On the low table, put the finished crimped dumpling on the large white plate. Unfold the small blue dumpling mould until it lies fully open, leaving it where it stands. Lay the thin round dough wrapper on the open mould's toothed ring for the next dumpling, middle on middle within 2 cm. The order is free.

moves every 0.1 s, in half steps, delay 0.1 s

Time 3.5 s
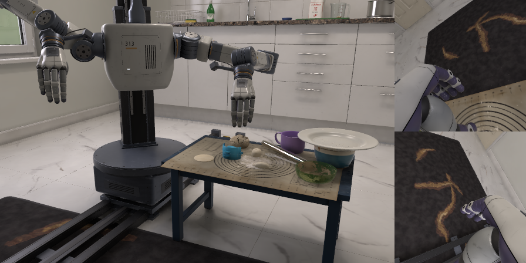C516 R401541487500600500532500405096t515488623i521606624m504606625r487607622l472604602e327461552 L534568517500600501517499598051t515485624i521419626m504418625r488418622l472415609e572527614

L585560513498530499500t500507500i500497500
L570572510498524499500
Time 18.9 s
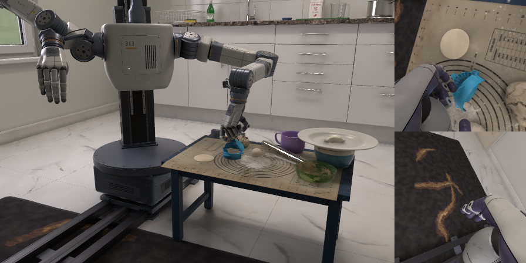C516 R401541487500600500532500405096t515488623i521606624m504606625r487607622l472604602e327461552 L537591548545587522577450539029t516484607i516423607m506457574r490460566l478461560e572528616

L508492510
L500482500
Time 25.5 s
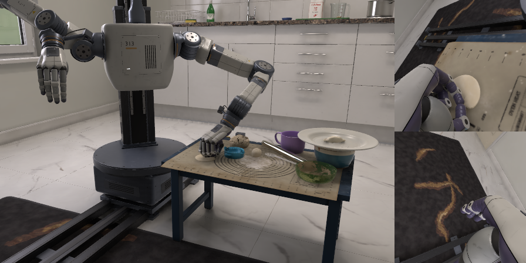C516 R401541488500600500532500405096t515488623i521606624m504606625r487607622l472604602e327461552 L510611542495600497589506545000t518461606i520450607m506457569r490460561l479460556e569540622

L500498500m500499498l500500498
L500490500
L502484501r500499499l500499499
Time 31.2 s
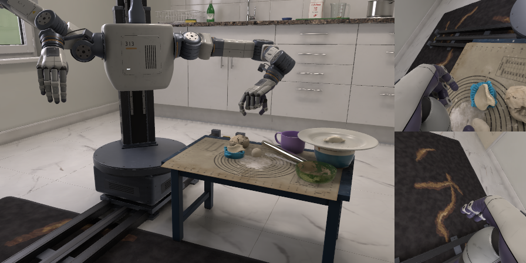C516 R401541487500600500532500405096t515488623i521606624m504606625r487607622l472604602e327461552 L551571556495600497589506545040t515491615i515416616m506456574r490459566l479461560e573515646

hold
hold
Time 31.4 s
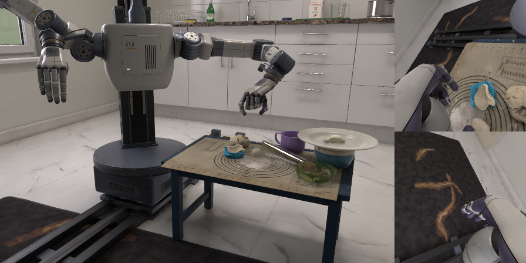C516 R401541487500600500532500405096t515488623i521606624m504606625r487607622l472604602e327461552 L551571556495600497589506545040t515491615i515416616m506456574r490459566l479461560e573515646

done
